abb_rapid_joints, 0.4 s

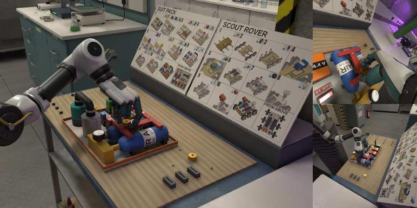R joints 23 3 84 -34 -101 77, 477 -358 79, 0 0 -100, 6 -100 0, 28, tips 14 24 124, 24 67 125, 7 68 125, -10 43 56, -22 41 51. Torso joints 445. Base. Camera -265 -833 535, 81 41 -42, 45 -89 0
MoveAbsJ [22.8,3.3,83.5,-34.5,-100.7,76.9], vmax, fine, tool0;
g_MoveTo 28.1;
Set_thumb [14.0,24.1,124.4];
Set_index [24.0,66.6,125.1];
Set_middle [6.6,67.9,125.4];
Set_ring [-10.5,42.5,56.4];
Set_little [-22.0,41.2,51.4];
Set_torso [444.8];
Set_base [0.0,0.0,0.0];

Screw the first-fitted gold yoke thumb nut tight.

MoveAbsJ [10.8,12.4,101.8,-10.7,-83.6,38.7], vmax, fine, tool0;
g_MoveTo 30.4;
Set_thumb [14.8,24.0,124.4];
Set_index [23.9,68.9,125.1];
Set_middle [6.6,70.3,125.5];
Set_ring [-10.4,42.3,64.2];
Set_little [-22.0,41.1,57.4];
Set_base [-0.2,-0.1,0.0];
